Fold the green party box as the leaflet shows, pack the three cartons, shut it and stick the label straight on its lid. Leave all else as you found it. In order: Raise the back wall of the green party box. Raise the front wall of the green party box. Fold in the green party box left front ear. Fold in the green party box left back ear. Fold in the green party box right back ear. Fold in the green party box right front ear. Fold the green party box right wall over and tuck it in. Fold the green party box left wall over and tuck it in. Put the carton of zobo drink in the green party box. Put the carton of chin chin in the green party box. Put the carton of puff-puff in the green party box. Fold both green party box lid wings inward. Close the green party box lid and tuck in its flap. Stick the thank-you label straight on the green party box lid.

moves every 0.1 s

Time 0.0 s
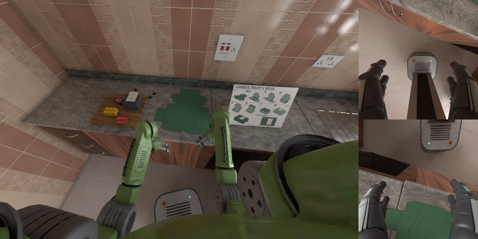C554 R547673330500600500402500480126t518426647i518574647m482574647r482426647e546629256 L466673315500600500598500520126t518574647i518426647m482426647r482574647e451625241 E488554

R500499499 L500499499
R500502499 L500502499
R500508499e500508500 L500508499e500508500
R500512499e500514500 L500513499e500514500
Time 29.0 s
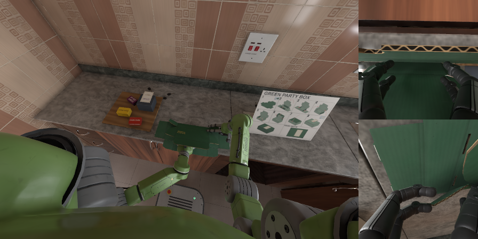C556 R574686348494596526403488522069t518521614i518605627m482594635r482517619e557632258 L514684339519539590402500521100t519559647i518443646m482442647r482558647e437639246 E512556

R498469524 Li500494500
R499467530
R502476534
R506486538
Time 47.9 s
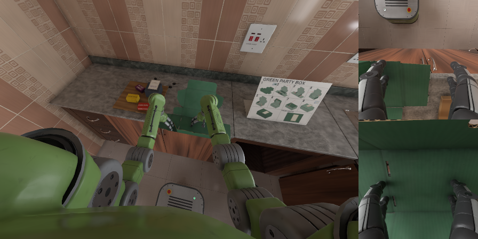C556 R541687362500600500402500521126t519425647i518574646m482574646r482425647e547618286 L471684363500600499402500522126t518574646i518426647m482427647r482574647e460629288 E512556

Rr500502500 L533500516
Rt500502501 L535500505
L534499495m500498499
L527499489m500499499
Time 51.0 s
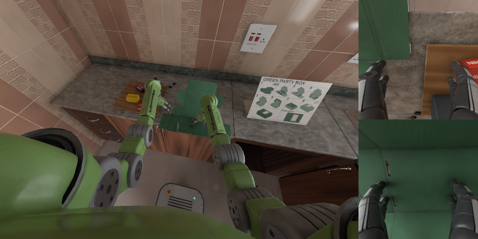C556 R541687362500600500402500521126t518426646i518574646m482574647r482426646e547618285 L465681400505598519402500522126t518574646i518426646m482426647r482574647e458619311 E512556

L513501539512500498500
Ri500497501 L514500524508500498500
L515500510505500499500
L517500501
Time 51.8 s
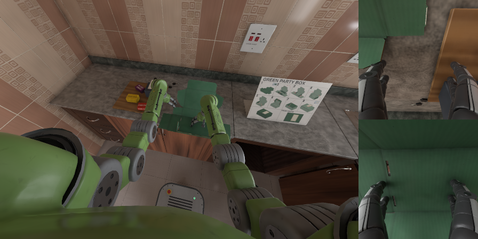C556 R541687362500600500402500521126t518426647i518574647m482574647r482426646e547618285 L475680408506595529402500522126t518574646i518427647m482426647r482574647e461619313 E512556

L498502465494500501500
Rt500503501m500498501 L499503459491500502500
Rm500498500 L503500460490501503500
L507501460488501503500
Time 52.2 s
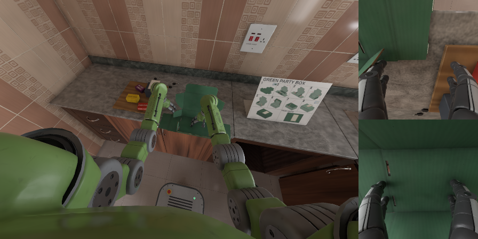C556 R541687362500600500402500521126t518426647i518574647m482574647r482426646e547618285 L474681393504598520402500521126t518574646i518427647m482426647r482574647e461623304 E512556

Rt500503500 L513504462488500503500
Ri500498500 L519507467490500502500
Rr500503502 L525509474493500501500i500498499
Rm500498501 L531507484
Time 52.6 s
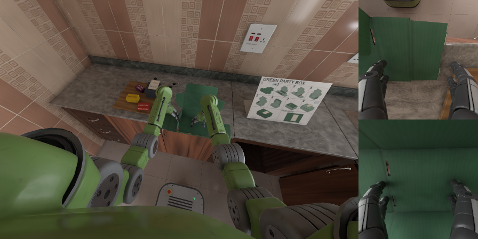C556 R541687362500600500402500521126t518426646i518574646m482574646r482426646e547618286 L481683379501600507402500521126t518574646i518427647m482426647r482574647e464624299 E512556

L532504492
L527501498501501500500i500501500m500497499
Ri500498501 L521500502503501499500i500501500m500497498
L518499505503500499500m500496498
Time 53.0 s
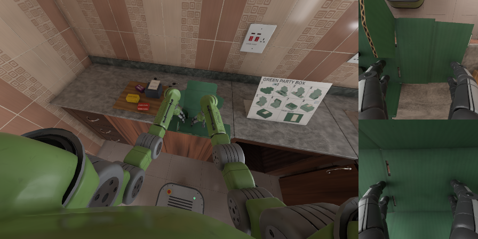C556 R541687362500600500402500521126t519426646i518574646m482574646r482426647e547618285 L492684378501600508402500522126t518574647i518426646m482428648r482574647e468624299 E512556

Rt500503502i500497502 L507499502
Rr500503501 L484499495497500501500m500496498
L462500490494500501500
Rt500502501r500503500 L451498494495500501500
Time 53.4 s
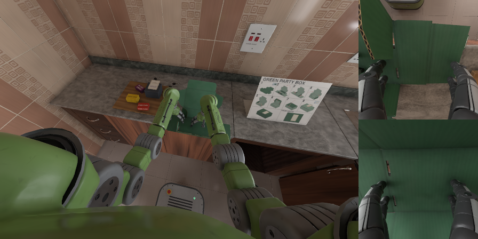C556 R541687362500600500402500521126t519427647i518574647m482574646r482426647e547618286 L487684376501600505402500522126t518574647i518426646m482424646r482574647e466624299 E512556

L449495499497500501500m500501500
L452490502497500501500m500502501
Rm500498502 L464488501496498500500
L482490501494493499500
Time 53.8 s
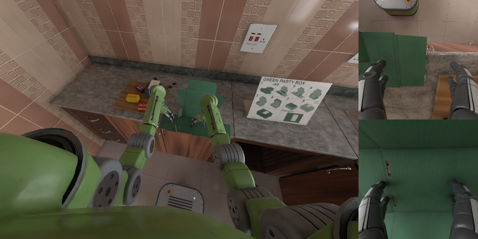C556 R541687362500600500402500521126t519426647i518574647m482574646r482426646e547618286 L469681376501600500402501521126t518574646i518426646m482425646r482574647e460623299 E512556

L497493501492486497500
Rt500502500 L504495501488478494500
Rr500502501 L506497500486472493500
L508497501485470492500
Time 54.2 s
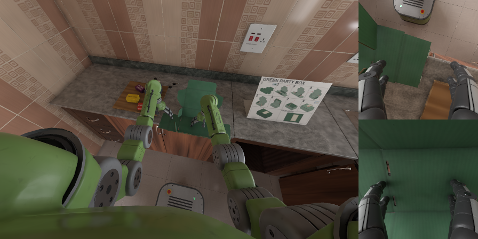C556 R541687362500600500402500521126t519426646i518574647m482574647r482427646e547618286 L469679376510599487401509492126t518574646i518426646m482426646r482574647e458615308 E512556

Rm500497500 L509497500484470492500
L510497500484471491500
L511497500485471491500
L512498499485470492500
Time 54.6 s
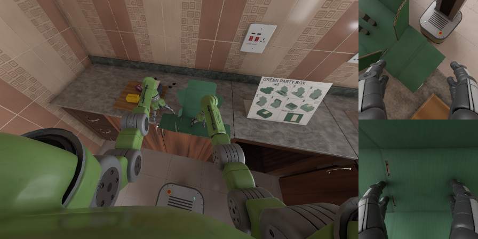C556 R541687362500600500402500521126t519426646i518574647m482574646r482426646e547618285 L473678376530592474415514450126t518574646i518426646m482426646r482574647e455607316 E512556

L513498499485470492500
Rm500498501 L514498498485470491500
L513498499485470491500
Rt499502502r500502502 L513499498485471492500
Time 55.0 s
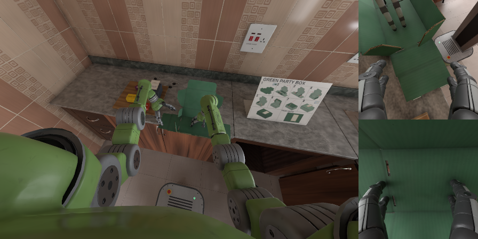C556 R541687362500600500402500521126t519426646i518574647m482574646r482426646e547618285 L479677376552581473445507417126t518574646i518426646m482426646r482574647e451603320 E512556

L511498499488476493500
L506498499494487496500
Rt500503501i500498500 L502499499498496498500
hold
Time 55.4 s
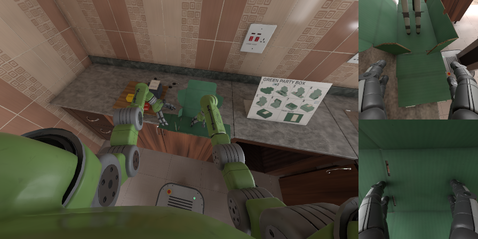C556 R541687362500600500402500521126t518426647i518573647m482573647r482426647e547618285 L482676376563574477465500406126t518574646i518426646m482426646r482574647e449602319 E512556

L501500499
Rm500499500r500503500
Rt500503500
Rm500499501 L502500498
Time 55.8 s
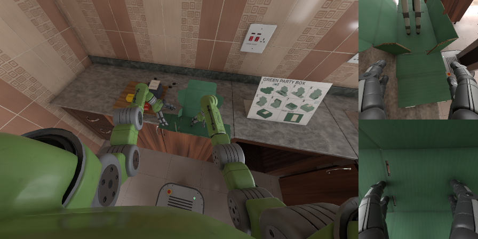C556 R541687362500600500402500521126t518426647i518574646m482574646r482426647e547618285 L482677376563574476465500406126t518574646i518426646m482426646r482574647e449602319 E512556

Ri500498501
Rr500502501
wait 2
Lt500501500i500499500m500499500r500501500
Ri500498502 Lt500508496i500492496m500492496r500508496
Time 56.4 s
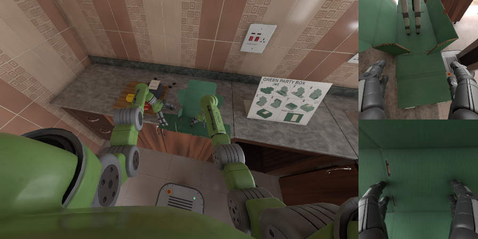C556 R541687362500600500402500521126t518426646i518574646m482574647r482426647e547618285 L482677376563574476465500406126t518575646i518425646m482425646r482575646e449602318 E512556

Rt499502502 Lt500517489i500482490m500482490r500518490
Lt500523484i500476485m500476485r500524485
Ri500497501 Lt500520484i500478485m500479485r500522485
Rt500502501m500498500 Lt500511490m500487490
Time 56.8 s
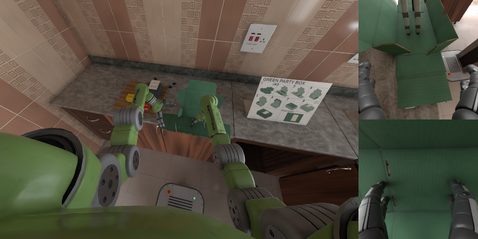C556 R541687362500600500402500521126t518426647i518574647m482574647r482426647e547618285 L482677376563574476465500406126t518599629i518401632m482402632r482599632e449602319 E512556

Li500494495
Lt500501499r500502498
Rr500502501
Re500501500 L506505498e503508499
Rt500502500i500498500 L518518497500500499500
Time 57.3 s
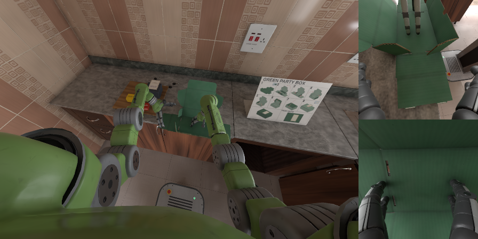C556 R541687362500600500402500521126t518426647i518574647m482574646r482426647e547618285 L483677376563574476465500406126t518601627i518398629m482399629r482602629e450603318 E512556

L526525496499500497500
L525521497499500497500
L522513497499500498500
L521507496499500498500
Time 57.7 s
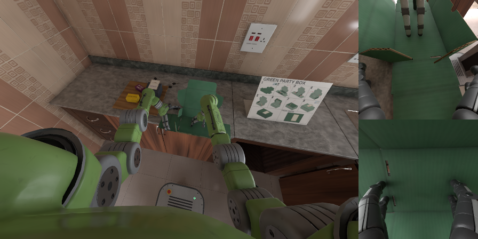C556 R541687362500600500402500521126t518426646i518574646m482574646r482426647e547617285 L493685374565571475464499407126t518601627i518398629m482399629r482602629e453607320 E512556

L519503495500500498500
Ri500498501 L512501493500500498500
Rm500498501 L505500490
L501499486
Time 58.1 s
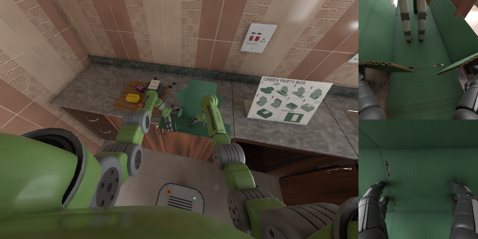C556 R541687362500600500402500521126t518426646i518574646m482574646r482426647e547617285 L498686372567570475465500406126t518601627i518398628m482399629r482602629e455609318 E512556

L501500484500499500500
L504499487500496500500
L507498492500493500500
Ri500498502 L509496495500491501500
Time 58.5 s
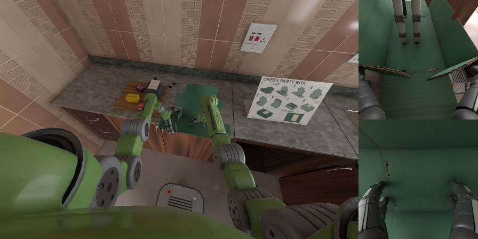C556 R541687362500600500402500521126t518426646i518574646m482574646r482426647e547617285 L499686368569570479471500404126t518601627i518397628m482399629r482602629e455611310 E512556

L508493497500492502500
Rt500503502m500499502 L505489499501496505500
Ri500498501 L502488501502499506500
hold
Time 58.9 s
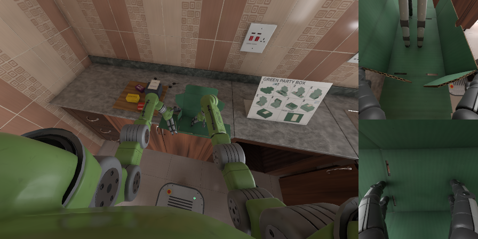C556 R541687362500600500402500521126t518426647i518574647m482574647r482426647e547617285 L500683368566574485479500402126t518601627i518398629m482399629r482602629e456611304 E512556

Rt500503501
Ri500498500m500498500
hold
Rm500498499 Lm500508507r500490508
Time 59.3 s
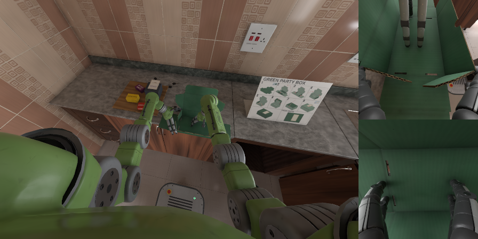C556 R541687362500600500402500522126t519426647i518574647m482574647r482426647e547617285 L500682368566574485479499402126t518601627i518398629m482399629r482602629e457611304 E512556

Lm500513509r500486510
Rt500502501 Lm500515511r500485511
Lt500499500m500516509r500484509
Lm500517508r500483508
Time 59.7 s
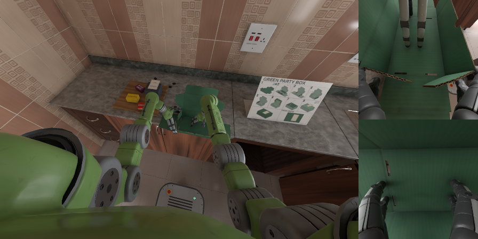C556 R541687362500600500402500522126t519426647i518574646m482574646r482426647e547617285 L500682368566574485479499402126t518601627i518398629m482413640r482587640e456611304 E512556

Lm500515506r500486506
Rm500499501 Lm500513505r500487505
Rt499502500r500502500 Lt500501499i500499499m500511503r500490503
Lm500509502r500492502
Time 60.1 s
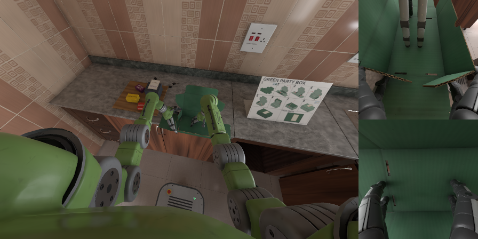C556 R541687362500600500402500522126t519426647i518574646m482574646r482426647e547617285 L500682368565574485479499402126t518600627i518398629m482430646r482570647e456611304 E512556

hold
Rm500498501r500502501
Rt500502501
hold
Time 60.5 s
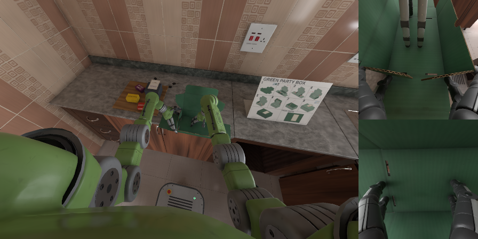C556 R541687362500600500402500522126t518426646i518574646m482574647r482426646e547617285 L500682368565574485479499402126t518600628i518398629m482434647r482567647e456611304 E512556

hold
L503500500500501496500
Re500500501 L505502501499501493500e498505508
Re500499501 L505504501e499508506
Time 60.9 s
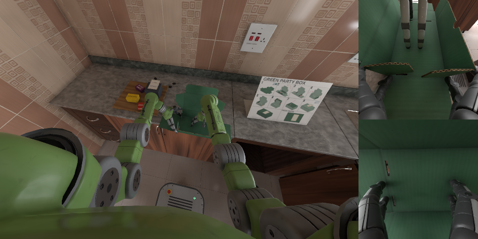C556 R541687362500600500402500522126t518425646i518573647m482573647r482425646e547617285 L501682368569570484478499403126t518600628i518398629m482436647r482569647e456611306 E512556

Rt500503501r500503502e500499501 L505507500500500498500t500499500i500499500r500492501e500510502
Ri500499501 L504509499m500499500r500490501
Rr500504502 L504511498i500502501r499489502
Lt500501500i499504503m500497500r499489502
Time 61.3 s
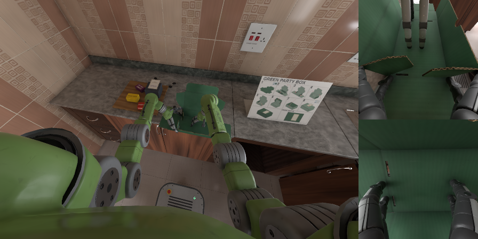C556 R542686363500600501402500522126t518426646i518574647m482573647r482426647e547616287 L501683370570570486478502403126t518599628i518397628m482437647r482570645e456613307 E512556

L503510497t500501500i500502501m500499500r500491502
hold
Rt500503502m500500501
R500504498
R501496496i500499500m500499500
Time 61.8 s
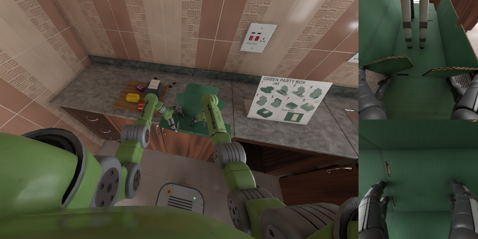C556 R542686363500600501402500522126t518426647i518574647m482574647r482426647e547616287 L501683370570570486478503402126t518600628i518398629m482437647r482570645e456614306 E512556

R502488494500500500500t501503501
R506487494503500499500t501501500m500500499r500501500
R512491494507500499500t500498499i500501499r500498499
R521497492512500498500
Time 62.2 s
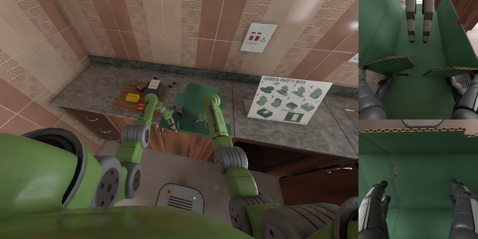C556 R544682360501600505402500522126t519428648i518573647m482573647r482428648e548617281 L502683370570570486478503402126t518600628i518398629m482437647r482570645e456614306 E512556

R530499490516501497500m500501500
R537501487516501496500t500499499i500501500
R541501487515500496500
R547501488509500497500
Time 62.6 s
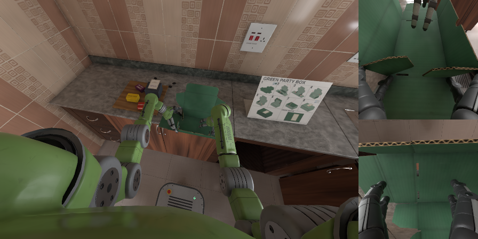C556 R557681356506596527402499522126t518426647i518574646m482574647r482427647e552625263 L501683370570570486478503402126t518600628i518398629m482437647r482570645e456614306 E512556

R553501488
R556500491
R557501494501500500500
R556501500502500499500
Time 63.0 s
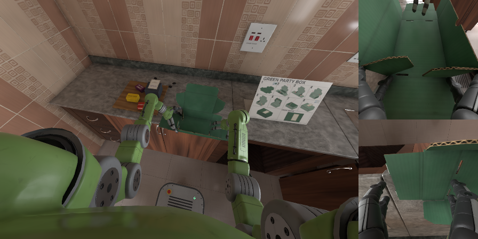C556 R579681352506595530402499522126t518426646i518574646m482574647r482427647e557627260 L501683370570570486478503402126t518600628i518398629m482437647r482570645e456614306 E512556

R553502506502500499500
R544501517
R535501527499501499500
R525501539495501500500
